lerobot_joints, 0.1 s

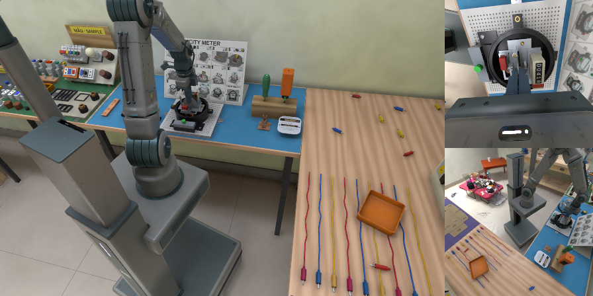R joints -26 18 -8 122 4 40 -90, 444 134 109, -1 0 -100, 96 27 -1, 0. Torso joints 455. Base. Camera -325 -520 824, 58 38 -72, 50 -87 -6
{"j1.pos": -25.9, "j2.pos": 18.1, "j3.pos": -7.6, "j4.pos": 121.9, "j5.pos": 3.7, "j6.pos": 40.5, "j7.pos": -89.8, "grip.pos": 0, "t1.pos": 455.3, "forward.pos": 0.0, "left.pos": 0.0, "turn_left.pos": 0.0}

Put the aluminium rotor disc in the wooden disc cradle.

{"j1.pos": -26.0, "j2.pos": 16.0, "j3.pos": -7.7, "j4.pos": 120.8, "j5.pos": 3.1, "j6.pos": 43.6, "j7.pos": -89.2, "grip.pos": 0, "t1.pos": 455.4, "forward.pos": 0.0, "left.pos": 0.0, "turn_left.pos": 0.0}
